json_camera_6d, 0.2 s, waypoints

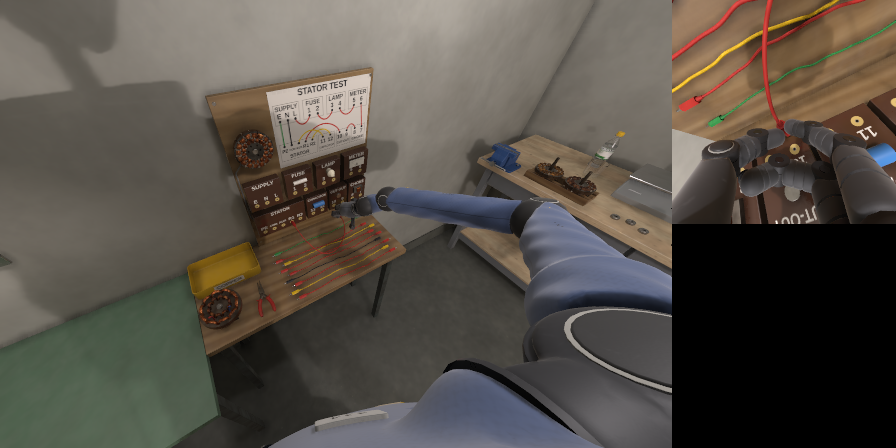R 22 -52 1188, -36 7 93, -92 -15 -35, 0, tips 0 -10 173, 15 9 174, -15 -25 119. Base. Head -20 45. Camera 931, 0 -70 -72
{"arm": {"position": [0.022, -0.052, 1.188], "rotation": [-0.117, 0.986, -0.116, -0.925, -0.150, -0.349], "gripper": 0.000, "thumb": [0.000, -0.010, 0.173], "index": [0.015, 0.009, 0.174], "middle": [-0.015, -0.025, 0.119]}, "base": [0.000, 0.000, 0.000], "head": [-0.342, 0.792]}

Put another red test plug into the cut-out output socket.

{"arm": {"position": [0.016, -0.079, 1.191], "rotation": [-0.105, 0.984, -0.147, -0.932, -0.149, -0.331], "gripper": 0.001, "thumb": [0.000, 0.009, 0.161], "index": [0.015, -0.011, 0.164], "middle": [-0.015, -0.025, 0.120]}, "base": [0.000, 0.000, 0.000], "head": [-0.333, 0.790]}
